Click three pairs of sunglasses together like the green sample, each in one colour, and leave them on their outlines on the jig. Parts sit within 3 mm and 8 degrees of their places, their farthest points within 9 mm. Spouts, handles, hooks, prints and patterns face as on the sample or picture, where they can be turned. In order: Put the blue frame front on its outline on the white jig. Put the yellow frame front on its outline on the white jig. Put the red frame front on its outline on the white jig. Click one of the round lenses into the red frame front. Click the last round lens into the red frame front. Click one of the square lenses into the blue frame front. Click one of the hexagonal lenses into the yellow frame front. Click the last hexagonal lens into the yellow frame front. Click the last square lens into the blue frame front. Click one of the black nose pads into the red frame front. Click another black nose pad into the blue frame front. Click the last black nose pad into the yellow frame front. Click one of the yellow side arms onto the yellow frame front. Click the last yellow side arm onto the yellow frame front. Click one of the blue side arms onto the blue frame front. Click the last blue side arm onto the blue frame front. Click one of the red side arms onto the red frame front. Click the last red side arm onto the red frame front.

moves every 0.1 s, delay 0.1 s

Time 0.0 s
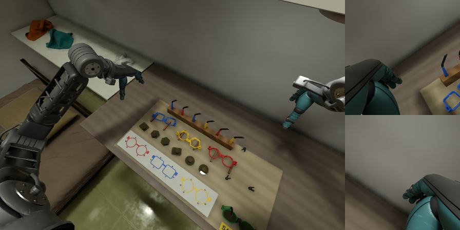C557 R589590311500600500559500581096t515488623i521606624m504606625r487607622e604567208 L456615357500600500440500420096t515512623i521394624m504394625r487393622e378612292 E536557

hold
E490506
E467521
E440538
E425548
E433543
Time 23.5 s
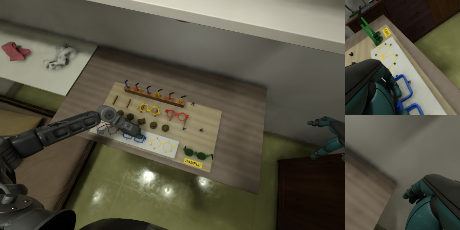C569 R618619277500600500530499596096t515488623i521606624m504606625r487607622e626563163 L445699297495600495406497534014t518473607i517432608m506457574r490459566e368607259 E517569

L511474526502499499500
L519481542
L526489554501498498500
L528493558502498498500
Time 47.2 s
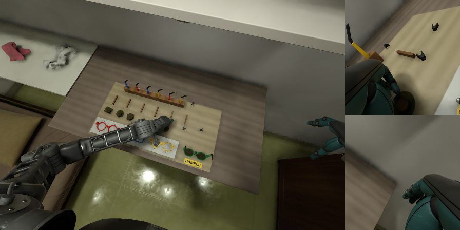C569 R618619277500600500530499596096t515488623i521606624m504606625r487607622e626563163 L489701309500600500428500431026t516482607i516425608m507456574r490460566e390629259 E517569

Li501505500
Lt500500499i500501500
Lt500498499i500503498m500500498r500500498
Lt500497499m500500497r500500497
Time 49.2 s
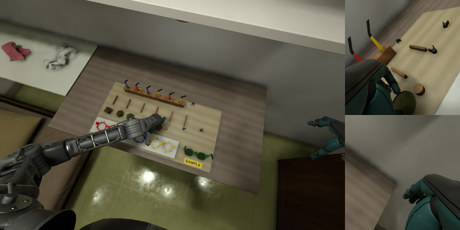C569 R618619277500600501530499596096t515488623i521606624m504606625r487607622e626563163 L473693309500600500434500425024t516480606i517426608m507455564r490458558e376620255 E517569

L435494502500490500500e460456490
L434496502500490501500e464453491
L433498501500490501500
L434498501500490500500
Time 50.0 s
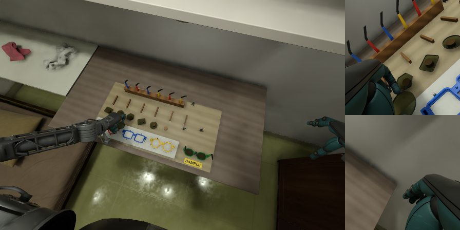C569 R618619277500600501530499596096t515488623i521606624m504606625r487607622e626563163 L420692311499600500458499409024t516480606i517426608m507455564r490458558e355582252 E517569

L437506501500490500500
L447507501500491500500
L460507501500493500500
L478504500500496500500
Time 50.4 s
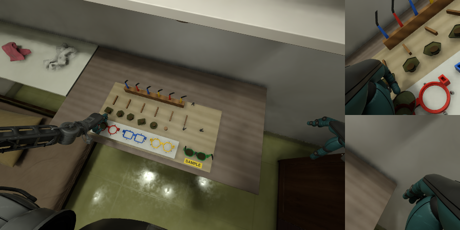C569 R618620277500600501530499596096t515488623i521606624m504606625r487607622e626563163 L399695311499600500469500405024t516480606i517426608m507455564r490458558e355570257 E517569

L491501500
hold
L500500500
hold
L500502499500499500500
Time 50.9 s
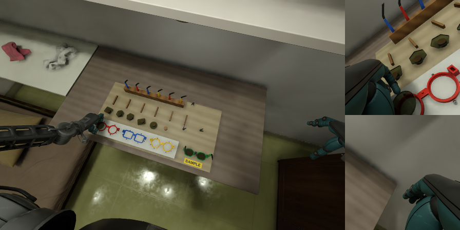C569 R618619277500600500530499596096t515488623i521606624m504606625r487607622e626563163 L396695311499600500470499405024t516480606i517426608m507455564r490458558e355569258 E517569

L500504499501498499500
L500505499501498498500
L499505500501499498500
L499505500501499498500
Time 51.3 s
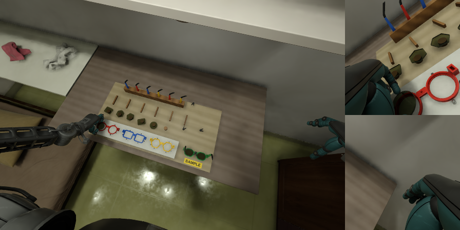C569 R618619277500600500530500596096t515488623i521606624m504606625r487607622e626563163 L396696311500600501472501404024t516480606i517426608m507455564r490458558e355571256 E517569

L500506500
L500506499
L500505500
L500503500t500499500i500503499
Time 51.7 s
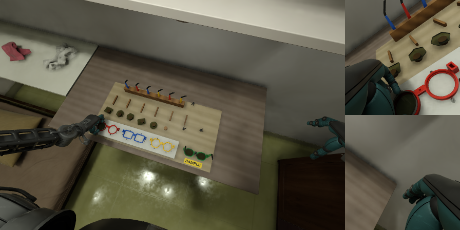C569 R618619277500600500530499596096t515488623i521606624m504606625r487607622e626563163 L396699311502600501473502404024t516480606i517426608m507455564r490458558e354574254 E517569

Lt499500500i500501500
L500499501t500502500i500498500
L500498500t498504500i500496500
L501498500t501497499i500503499m500501509r500502508
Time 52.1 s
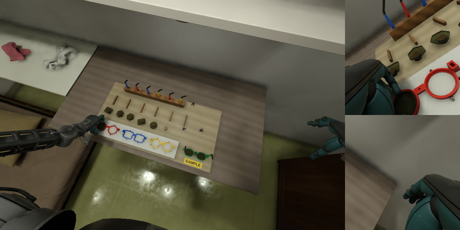C569 R618619277500600500530499596096t515488623i521606624m504606625r487607622e626563163 L396699311502600501473502404025t516480606i517426608m507455564r490458558e354575254 E517569

L502498500499499502500t501493499i500506499m500501507r500501505
Lt501496500i500504500m500501508r500501506
L501499501499500501500t501491501i500504501
Li500504501
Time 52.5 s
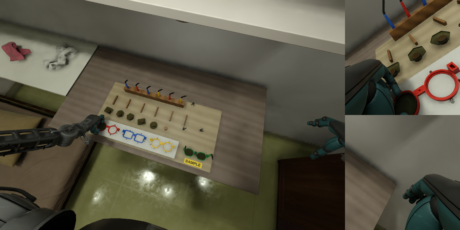C569 R618619277500600500530499596096t515488623i521606624m504606625r487607622e626563163 L397698311500600501474501404019t517477606i517429607m507457573r490460565e354574254 E517569

Lt501497500i501505500
Li500505500
Lt500501500i500503500
Lt500498500
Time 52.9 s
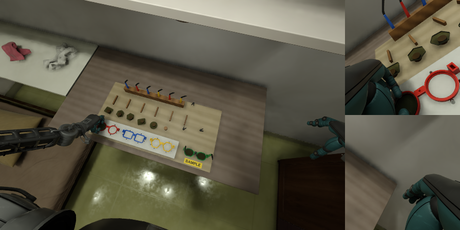C569 R618619277500600500530499596096t515488623i521606624m504606625r487607622e626563163 L397698311500600500473500404011t518472607i517435608m507457574r490460566e354574254 E517569

Lt500500499i501503499m500500499
L500501500t500497498i501505498m500500497r500500498
L500503500t500499500i500499500m499500500r500500501
L500504499i499498501r500500501
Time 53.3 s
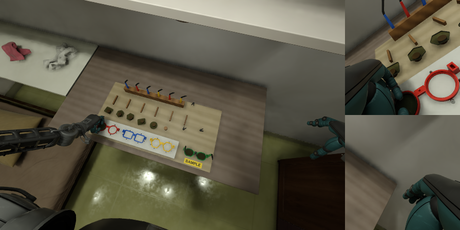C569 R618619277500600500530499596096t515488623i521606624m504606625r487607622e626563163 L397699311500600500473500404007t517470605i518439607m507457572r490460565e354574254 E517569

L500505498
L500505498
L500507497
L500508495i500499501
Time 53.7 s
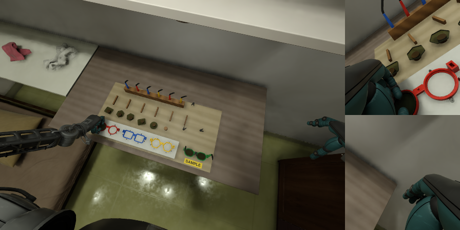C569 R618620277500600501530499596096t515488623i521606624m504606625r487607622e626563163 L397700311500600501473501404007t517470606i518437607m506457574r490460566e354576253 E517569

L500510494
L500512494
hold
Lt500501502i499499503
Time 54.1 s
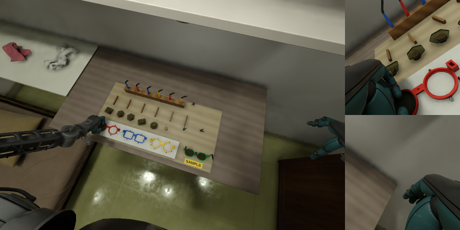C569 R618620277500600501530499596096t515488623i521606624m504606625r487607622e626563163 L397700311500600501473501404007t517469605i518436606m506457574r490460566e354577253 E517569

L501510494
hold
Lt501503503i499497504
L500508495t501504503
L500505496t501504504i499496505
L500502497t501504504
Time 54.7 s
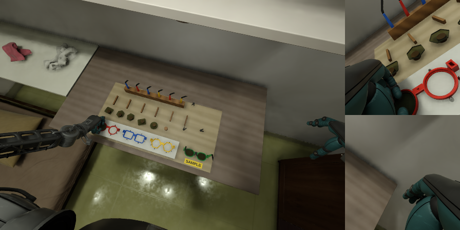C569 R618620277500600501530499596096t515488623i521606624m504606625r487607622e626563163 L397700311500600501473501404008t517470606i518437607m506457574r490460566e354577253 E517569

L500500499t500505503i498494504
L504493500t499517502i497480502
L509484500t497520502i496476501
L524480501t498515500i498484499
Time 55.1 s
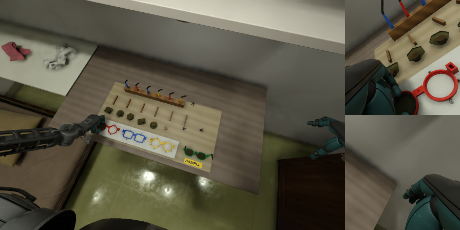C569 R618619277500600500530500596096t515488623i521606624m504606625r487607622e626563163 L398697311500600500473500404031t516485609i515420610m506457574r490460566e355573255 E517569

L543483502t499502499i500499499
L559490502t501496499i501506499
L565494501500501500500e502550481
L565496502
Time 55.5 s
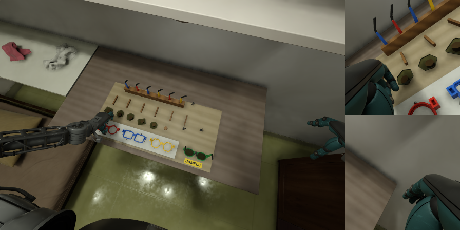C569 R619619277500600500530500596096t515488623i521606624m504606625r487607622e626563163 L418692312500600500473500404032t516486608i516420608m506457574r490460566e355583251 E517569

L565497503t500499500
L565500502500501500500
L565501501
L564501502500501500500
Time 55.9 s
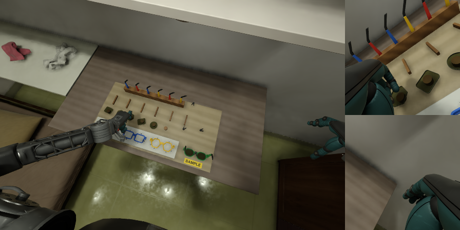C569 R618619277500600500530500596096t515488623i521606624m504606625r487607622e626563163 L441691313500600500472500404031t516485608i516421608m506457574r490460566e360601248 E517569

L562502503500501500500
L555503503e539541508
L545503501
L528502501
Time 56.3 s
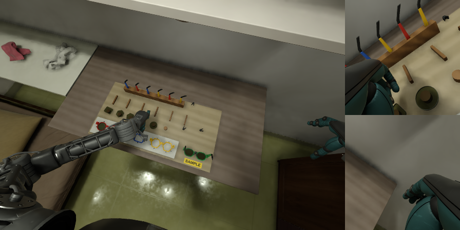C569 R619619277500600500530499596096t515488623i521606624m504606625r487607622e626563163 L466692314500600500471500404031t516485608i516421608m506457574r490460566e378624250 E517569

L513501500
hold
hold
hold
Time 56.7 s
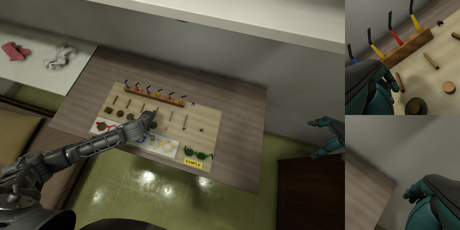C569 R618619277500600500530499596096t515488623i521606624m504606625r487607622e626563163 L470692314500600500471500404031t516485608i516421608m506457574r490460566e381627251 E517569

L503509499500501500500
L505518499
L505523498
L502520499500500499500
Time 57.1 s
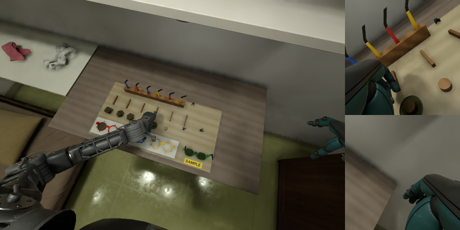C569 R618619277500600500530499596096t515488623i521606624m504606625r487607622e626563163 L471696313500600500470500405031t516485608i516421608m506457574r490460566e383628250 E517569

L500513500
hold
hold
hold
Lt500496498i500505499
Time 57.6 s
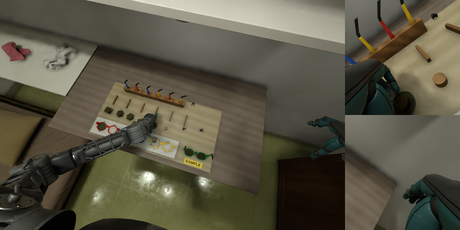C569 R618619277500600500530499596096t515488623i521606624m504606625r487607622e626563163 L471701313501600500470500405031t516485608i516421608m506457574r490460566e385630249 E517569

hold
hold
Lt501496500i501505500
Lt501496500i501505500
Lt500501500i500501500
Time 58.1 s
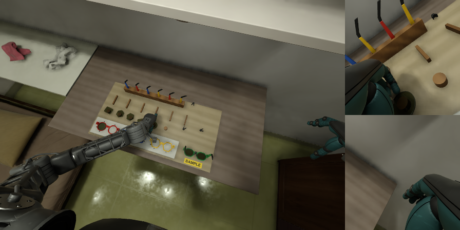C569 R618619277500600500530499596096t515488623i521606624m504606625r487607622e626563163 L471700313501600500470500405024t516481607i517427608m506457574r490460566e384630249 E517569

Lt499498499i500502499m501500499r500500499
Lt499497499i500503499m501500497r500500497
Lt500496499
Li501504499m500500497r500500497
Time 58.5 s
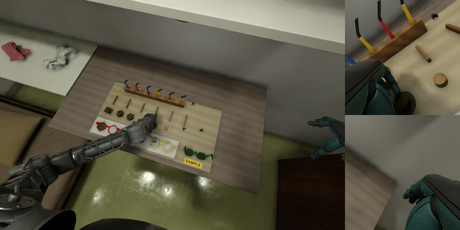C569 R618619277500600500530499596096t515488623i521606624m504606625r487607622e626563163 L471700313501600500470500405024t516481607i516427608m506457573r490460565e384630249 E517569

L500497500m500500497r500500497
L500491500m500500497r500500497
L500488500
Lm500500497r500499497
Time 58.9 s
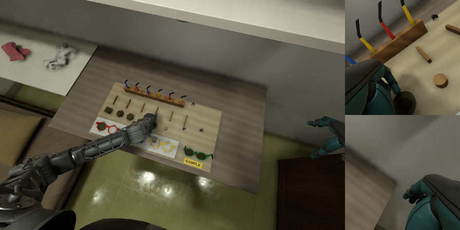C569 R618619277500600500530499596096t515488623i521606624m504606625r487607622e626563163 L471699313501600500470500405024t516480607i517427608m507457569r490460561e384629249 E517569

hold
hold
L489495499m500499498r500499499
L476489498
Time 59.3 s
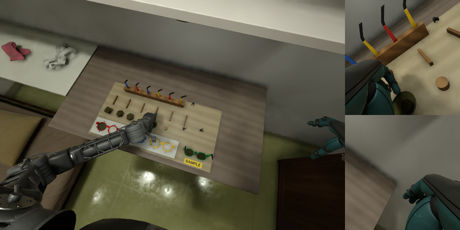C569 R618619277500600500530499596096t515488623i521606624m504606625r487607622e626563163 L471697313501600500470500405024t516480607i517427608m507457566r490459558e382628249 E517569

L459487496
L449488494500500499500e459458496
L442492493e456448497
L440494493500499499500
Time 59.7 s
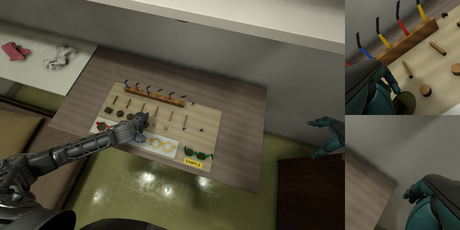C569 R618619277500600501530499596096t515488623i521606624m504606625r487607622e626563163 L455692311501600500470501405024t516480607i517427608m507456564r490458557e367613248 E517569

L440498493
L440500493
L441503493500499499500
L444505494
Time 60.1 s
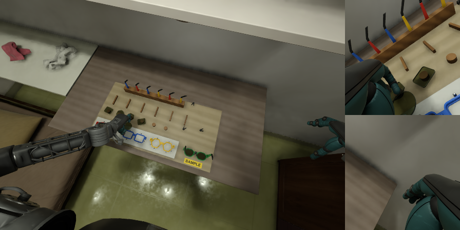C569 R618619277500600501530499596096t515488623i521606624m504606625r487607622e626563163 L434692309502600500471501404024t516480607i517427608m507456564r490458557e358596247 E517569

L454508494
L465509496499500500500
L481506498
hold
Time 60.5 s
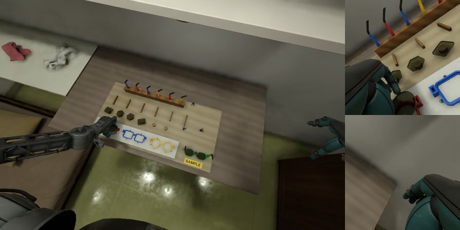C569 R618619277500600501530499596096t515488623i521606624m504606625r487607622e626563163 L415694307503600500472501404024t516480607i517427608m507456564r490458557e354580251 E517569

L499500500
hold
hold
L500501500
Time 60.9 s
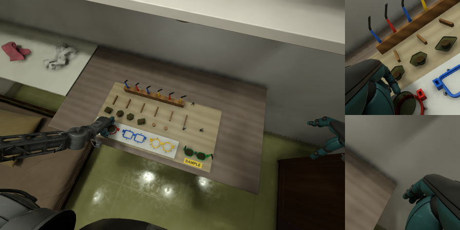C569 R618619277500600500530499596096t515488623i521606624m504606625r487607622e626563163 L413695306503600500472501404024t516480607i517427608m507456564r490458557e354578251 E517569

L500504499
L500506499501500499500
L500506499
L500505499501501499500
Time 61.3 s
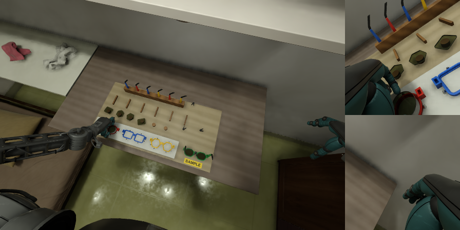C569 R618619277500600500530499596096t515488623i521606624m504606625r487607622e626563163 L413697306504600501472502404024t516480607i517427608m507456564r490458557e354581250 E517569

L500505500
L500506499
L500505500
L500504500t500498499i500502499
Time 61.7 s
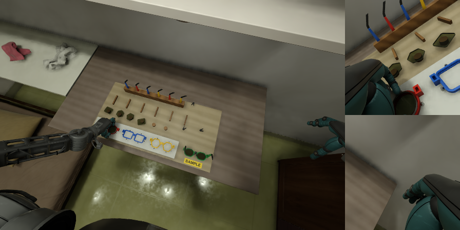C569 R618619277500600500530499596096t515488623i521606624m504606625r487607622e626563163 L413699306504600501471502404024t516480607i517427608m507456564r490458557e354583248 E517569

Lt499500500i500501500
L499499500t500502500i500498500
L500498500t498504501i500496500
L500498500500500501500t500498500i500503499m500501509r500502508
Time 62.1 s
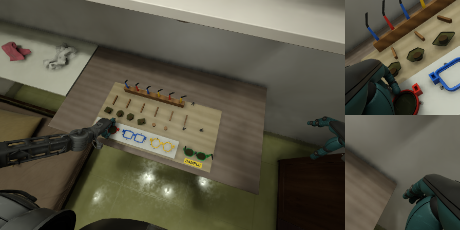C569 R618619277500600500530499596096t515488623i521606624m504606625r487607622e626563163 L413699306504600501471502404026t516481606i517426608m507456564r490458557e354584248 E517569

L501498500499500503500t501495499i501506498m500501506r500501505
L501498500499500504500t502495500i500504500m500500508r500501507
Lt502490500i500504501
Li500504501
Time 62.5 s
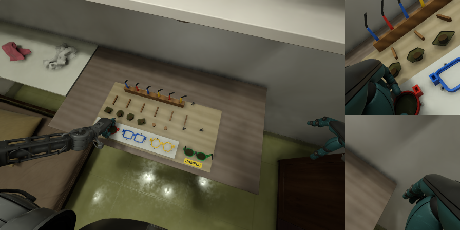C569 R618619277500600500530499596096t515488623i521606624m504606625r487607622e626563163 L413698306500600500471500404017t517476607i517430608m507457574r490460566e354583249 E517569

Li500505500
Lt500501500i501505500
Lt500501500
Lt499500500i500502500
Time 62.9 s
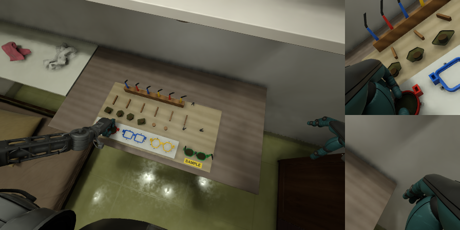C569 R618619277500600500530499596096t515488623i521606624m504606625r487607622e626563163 L413698306500600500471500404010t518471607i518436608m507456574r490460566e354583249 E517569

Lt500500499i500502499m500500499
L500501500t500499500i499500500m499500500
L500503500i500499500
L501505500i500499500
L500505499
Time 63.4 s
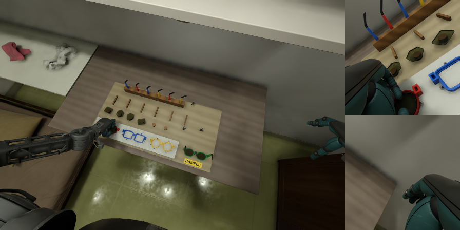C569 R618619277500600500530499596096t515488623i521606624m504606625r487607622e626563163 L413699306500600500471500404009t517470607i518436608m506457574r490460566e354584248 E517569

L500504498
L500506497i500500501
L500508496
L500509495
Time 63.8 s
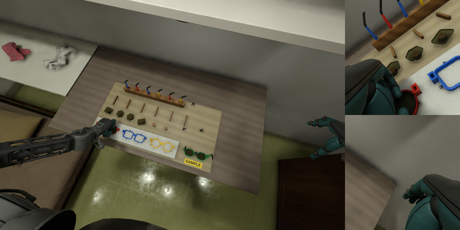C569 R618619277500600501530499596096t515488623i521606624m504606625r487607622e626563163 L413699306500600500471501404008t517470606i518436607m506456574r490460566e354585247 E517569

L499510494
Li499501502
hold
hold
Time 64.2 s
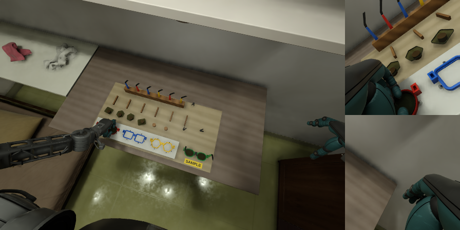C569 R618620277500600501530499596096t515488623i521606624m504606625r487607622e626563163 L413700306501600501471501404008t517470605i518436606m506456574r490460566e354586247 E517569

L499512494t501500502
L499514493i499502503
hold
hold
Li499501503
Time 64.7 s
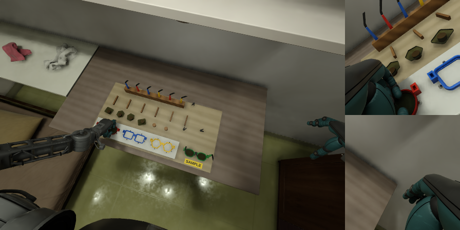C569 R618620277500600501530499596096t515488623i521606624m504606625r487607622e626563163 L413700306501600501471501404008t517470605i518436607m506457574r490460566e354586247 E517569

Li499501504
Lt501500503
L499511493t502502503i499498504
L499508494
L500504496t502503503i499497504
L500501498t501503503i498496504
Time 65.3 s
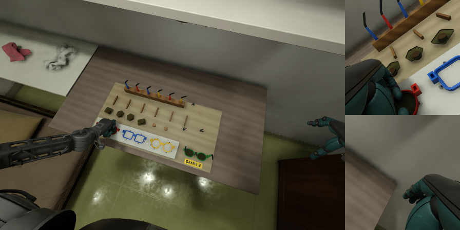C569 R618619277500600501530499596096t515488623i521606624m504606625r487607622e626563163 L413699306501600501471501404008t518470607i518437608m506457574r490460566e354585247 E517569

L501494500499499501500t500514503i497484503
L504485501500497500500t498515501i497481501
L515480506500493500500t499512499i498485499
L532481511500488500500t499502497i500499497
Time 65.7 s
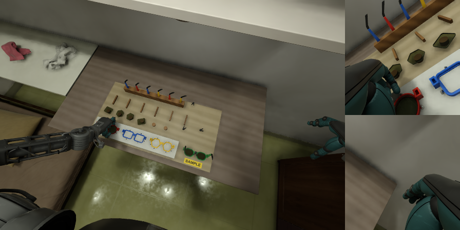C569 R618619277500600501530499596096t515488623i521606624m504606625r487607622e626563163 L415694307500600500475500403032t517485608i515419610m506456574r490460566e354582250 E517569

L547488514500484500500t500498498i501504498e512552487
L555494515500482500500t499497499i501505499
L555497516500482500500
L554500516500482500500
